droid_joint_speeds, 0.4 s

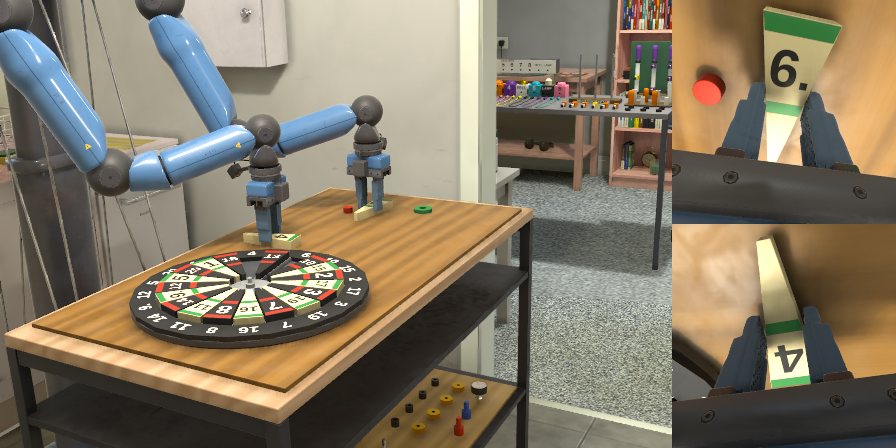R joints -45 20 87 0 -106 39, 413 122 36, 0 0 -100, -12 99 0, 33. L joints 25 18 89 0 -107 -118, 502 409 36, 0 0 -100, 100 -6 0, 32. Torso joints 750. Base. Camera 1438 -1265 569, -50 81 -29, 86 51 -5

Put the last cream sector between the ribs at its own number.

[0.11, 0.05, 0.29, 0.01, -0.31, -0.40, 0.74, -0.12, 0.08, 0.24, 0.00, -0.29, 0.12, 0.72, 0.000, 0.000, 0.000, 0.000]
